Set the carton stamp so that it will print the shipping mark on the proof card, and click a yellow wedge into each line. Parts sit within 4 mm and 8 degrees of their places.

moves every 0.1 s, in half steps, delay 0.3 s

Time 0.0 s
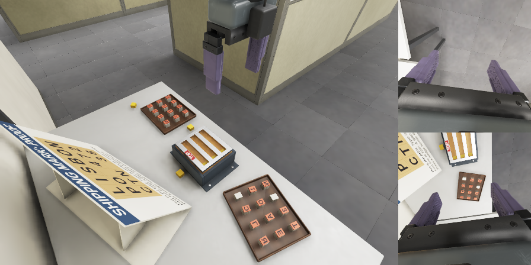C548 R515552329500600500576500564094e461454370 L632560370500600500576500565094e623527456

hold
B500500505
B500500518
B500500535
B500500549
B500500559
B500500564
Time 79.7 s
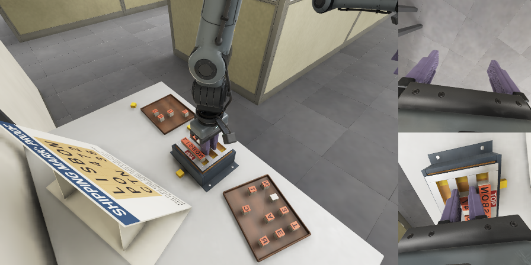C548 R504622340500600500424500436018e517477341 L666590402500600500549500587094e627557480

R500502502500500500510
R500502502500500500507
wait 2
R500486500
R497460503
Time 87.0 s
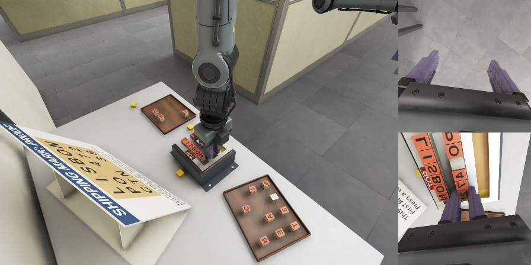C548 R507622337500600500577500564018e506477345 L666590402500600500549500587094e627557480

R500500500500500500507
hold
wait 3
R500490498
R504472493500502500500
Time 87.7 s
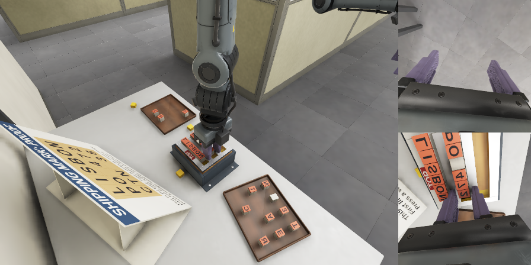C548 R507622337500600500577500564026e506477345 L666590402500600500549500587094e627557480

R517468471500510500508
R538480439500520500500
R552502415500526500500e497520495
R558520407500530500500e490550491
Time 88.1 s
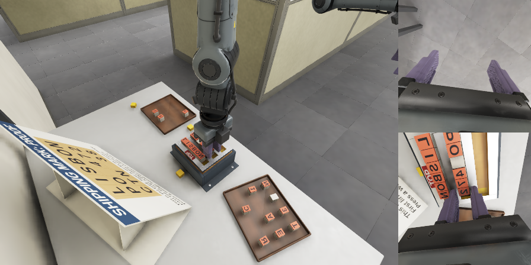C548 R507619337500600500577500564025e507474345 L666590402500600500549500587094e627557480

R558530408500532500500
R555534412500530500500
R546534422500524500500
R531536444498518502500
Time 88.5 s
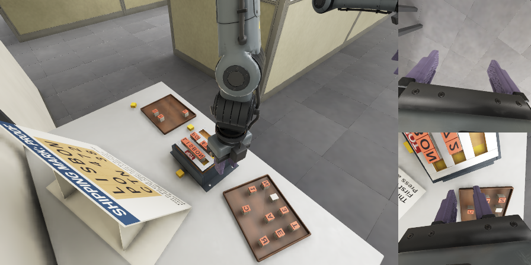C548 R517619320500600500588500548033e506478344 L666590402500600500549500587094e627557480

R517536469500512502500
R509532490
R505522497
hold
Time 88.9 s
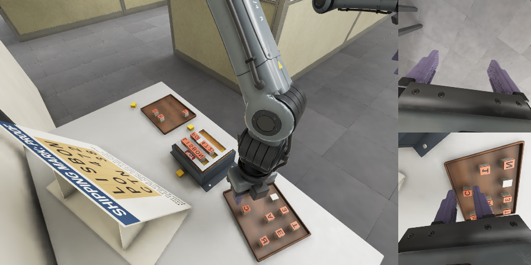C548 R527627303500600500595500530033e498503346 L666590402500600500549500587094e627557480

hold
hold
hold
R502514500500502500500
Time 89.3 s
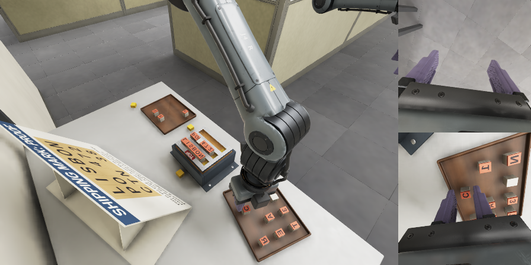C548 R528632302500600500596500528033e497514349 L666590402500600500549500587094e627557480

R502526500500504500500
R502526502
R500520500500502500478
hold
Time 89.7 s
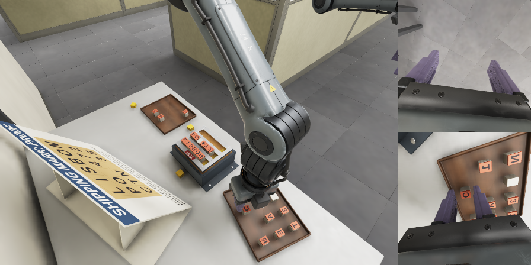C548 R528633301500600500596500528033e497516349 L666590402500600500549500587094e627557480

hold
R500500500
hold
hold
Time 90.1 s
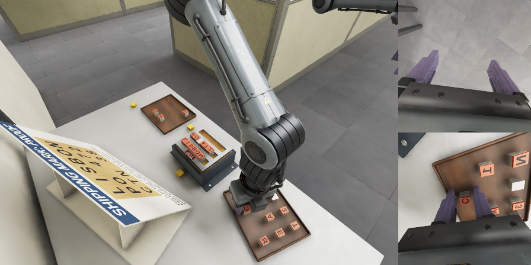C548 R529637302500600500597500526033e498521350 L666590402500600500549500587094e627557480

R500496500
R500468502498496500500
R498438502498492500500
R494426507500476500490
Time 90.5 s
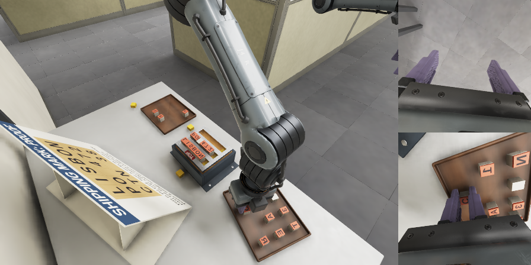C548 R528637302500600500597500526019e498521350 L666590402500600500549500587094e627557480

R493426521502462500500e538350470 Le498500500
R491426531502454498500e545358482
R479432538502436498500
R470444551502412500500
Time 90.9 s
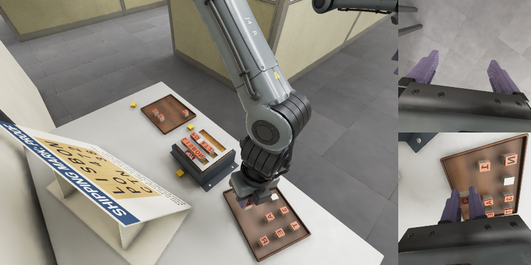C548 R528626302500600499594501535019e498503346 L666590402500600500550500587094e627557480

R471460555500400500500
R473474555500398500500e538438506
R473482557500396500500e538454505
R473486557500396500500e536464504
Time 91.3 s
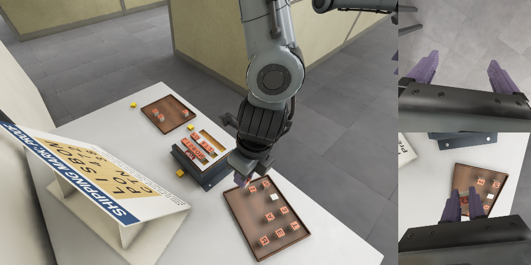C548 R524611311500600500565500576018e507475345 L666590402500600500550500587094e627557480

R471488555500396500500e536472502
R471488555500396500500e534478502
R473488555500396498500e531482501
R473490555500396498500e529486500
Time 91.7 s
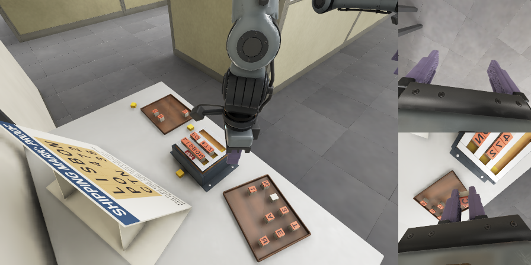C548 R518606324500600500491500600018e515464346 L666590402500600500550500587094e627557480

R473490555500396500500e531492499
R473490557500396500500e529496498
R473494557500394500500e524504495
R471502557500396500500e514516491
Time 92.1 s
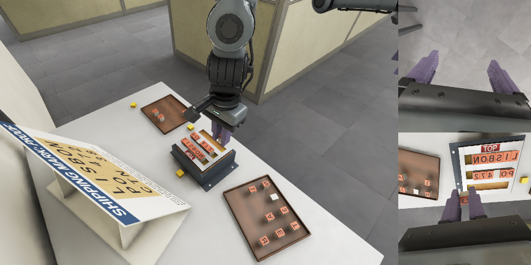C548 R512604336500600500422500563018e522459346 L666590402500600500549500587094e627557480

R471520555500398500500e502534484
R474540552500402500500
R483556539500428500500
R491564523500458500500
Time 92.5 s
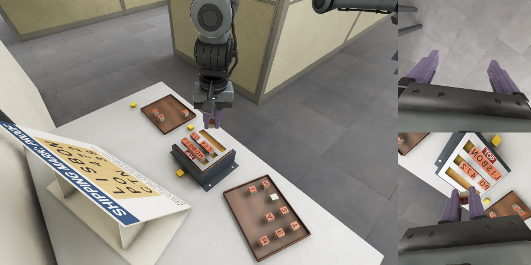C548 R506603349500600500401500488018e527460345 L666590402500600500549500587094e627558480

R496552507500480500500
R498534502
R500516500
hold
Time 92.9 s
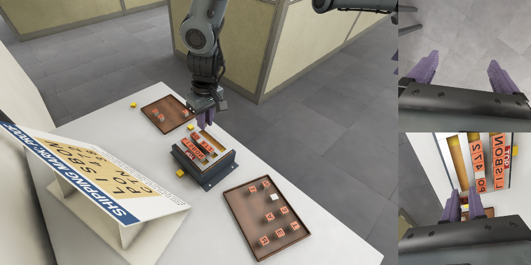C548 R502614358500600500422500438018e521473341 L666590402500600500549500587094e627557480

hold
R500502500
R500506500
R500508500
R500510500
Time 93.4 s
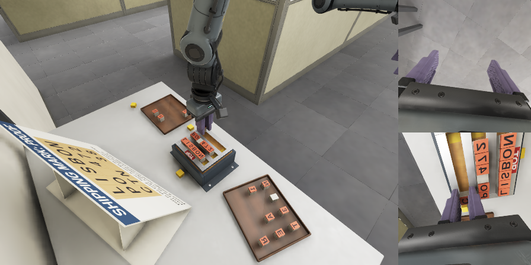C548 R501619358500600500423500436018e518477341 L666590402500600500549500587094e627557480

R498512502
R497514503
hold
hold
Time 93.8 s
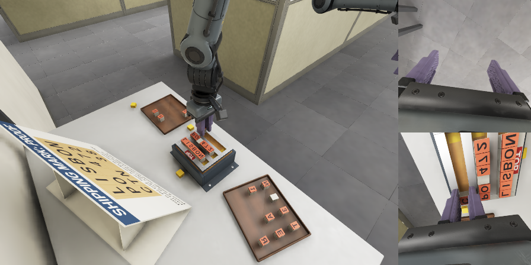C548 R501620358500600500423500436018e516478341 L666590402500600500549500587094e627557480

hold
R500502500500500500510
R500502500500500500507
hold
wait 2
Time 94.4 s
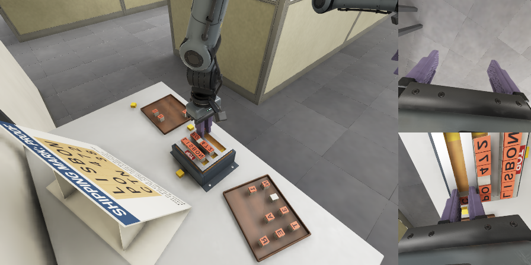C548 R501622358500600500423500436018e515480341 L666590402500600500549500587094e627557480

hold
R502486498
R503460495
R504456493
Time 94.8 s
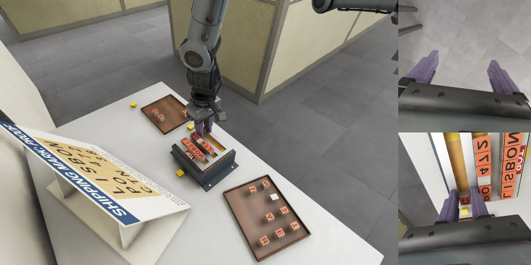C548 R501622358500600500423500436025e515480341 L666590402500600500549500587094e627557480

R503476497500502500500e498474508
Re469484511
Re462490512
Re462492512
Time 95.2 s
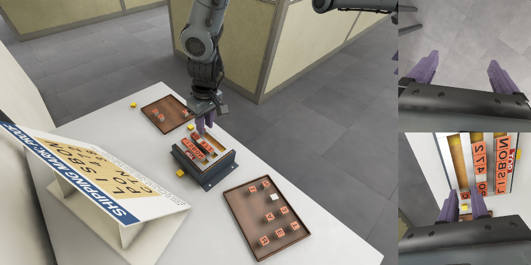C548 R502615357500600500423500436025e520474341 L666590402500600500549500587094e627557480

Re464492512
Re466494513
Re468496513
Re468496513
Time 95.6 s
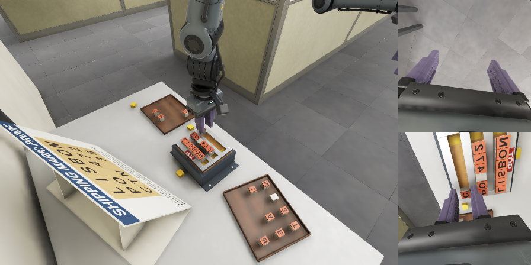C548 R502615357500600500423500436025e512471344 L666590402500600500549500587094e627557480

Re468496513
Re470498514
Re470498514
R510494490500500500508e477492513
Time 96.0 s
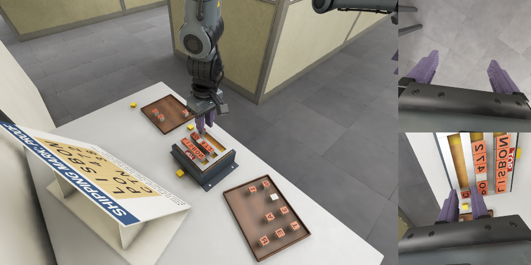C548 R502615357500600500423500436025e505470347 L666590402500600500549500587094e627558480

R536476457500504500500
R560468423500510500500
R577486405500512500500
R582510402500512500500
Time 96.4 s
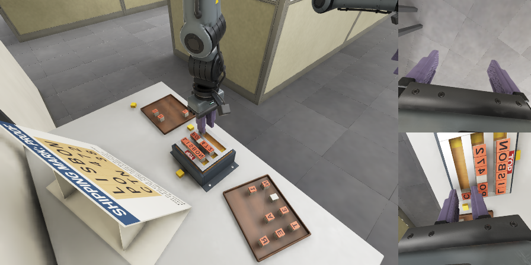C548 R503614356500600500423500437025e499469350 L666590402500600500550500587094e627557480

R582522402500512500500
R582524400500512500500
R584524400500514500500
R584526400500514500500
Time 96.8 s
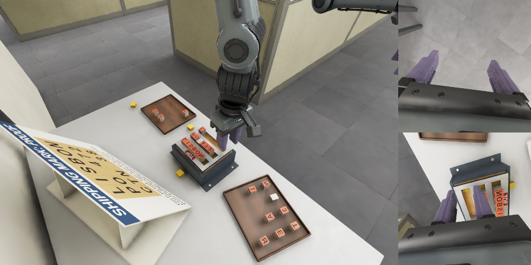C548 R520613335500600500417500444033e499470349 L666590402500600500549500587094e627557480

R583526398498512502500
R578526401498512502500
R572528410500512502500
R568530417500510500500
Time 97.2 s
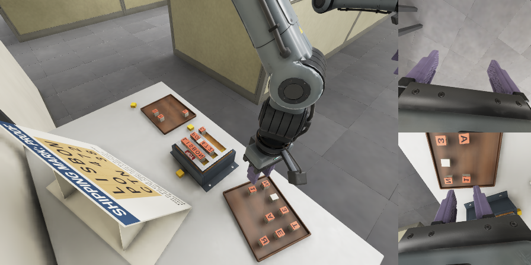C548 R539618312501600500412501453033e498491346 L666590402500600500549500587094e627557480

R561534432498506500500
R545538447498504502500
R524536468
R507528485
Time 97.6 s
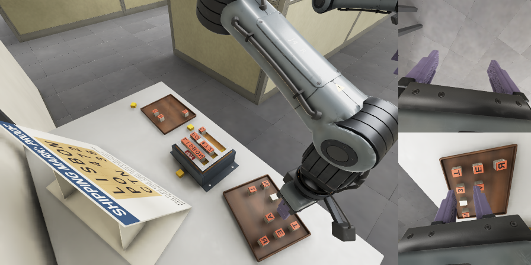C548 R554624293501600501408502461033e511523345 L666590402500600500550500587094e627557480

R497516493497500503500
hold
hold
hold
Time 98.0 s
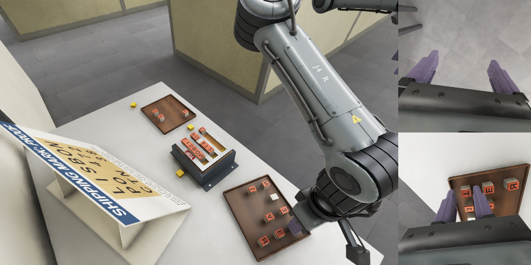C548 R559631287500600501407501462033e527530345 L666590402500600500549500587094e627557480

hold
hold
R500512498
R500524498
R502526500
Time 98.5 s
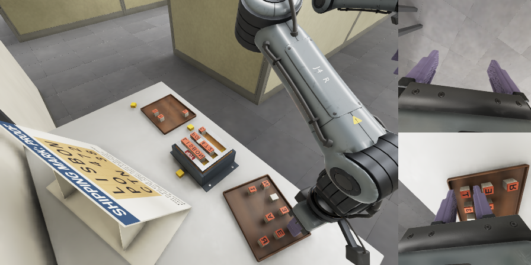C548 R559632287500600500407500463033e528531345 L666590402500600500549500587094e627557480

R502520500500500500478
R500510500
hold
hold
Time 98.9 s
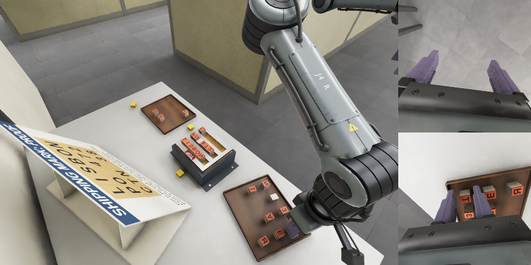C548 R559636287500600500407500463033e532533346 L666590402500600500549500587094e627557480

hold
R500502500
R500496500
R498472502
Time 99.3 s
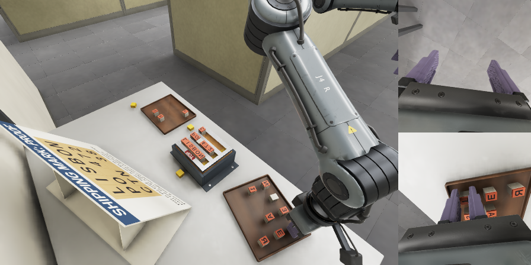C548 R559637287500600500407500463019e533533346 L666590402500600500550500587094e627557480

R492444506500500500490
R478424524500498498500
R464416541500494498500
R448428558500492500500
